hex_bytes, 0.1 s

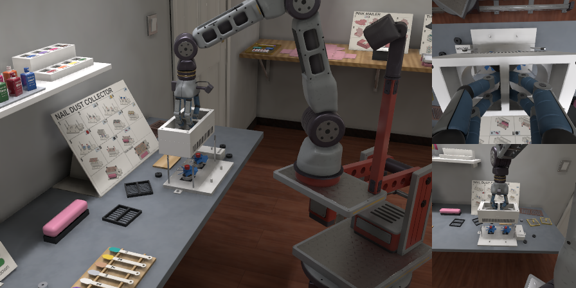R -94 552 1439, 0 100 0, -33 0 -94, 8, tips 18 -10 146, 18 13 146, -18 13 146, -18 -10 146. Base. Camera 1530, 0 40 92, 100 0 0

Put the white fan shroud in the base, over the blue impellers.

81D801806800800800FFF800800800800800800800800800800800800800800800
